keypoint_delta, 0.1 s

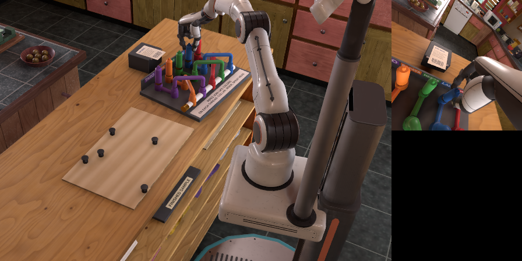R 20 1114 1857, -1 100 1, -73 -1 69, 8, tips 11 44 176, 31 83 178, 10 64 99, -14 59 88, -31 58 79. Base. Camera 1234, 3 65 76, 100 -5 0

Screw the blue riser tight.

R500500500494499505505499494t512508498i494493498m500500500l500500500 B500500500
